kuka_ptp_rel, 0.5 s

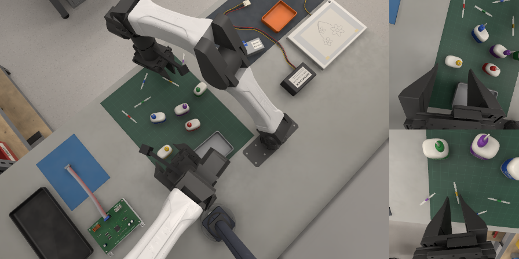R joints 16 47 57 86 90 -1, 426 -199 851, -17 -5 -98, -29 96 0, 24. L joints 80 14 111 50 119 -97, 238 -20 873, 49 -1 -87, 7 -100 5, 68. Camera 125 -22 1556, 16 -15 -97, -68 -73 0

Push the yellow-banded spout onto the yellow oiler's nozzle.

L: PTP_REL {A1 0.67, A2 0.51, A3 3.76, A4 -4.90, A5 0.81, A6 -5.37}
L: GRIP(68.5)
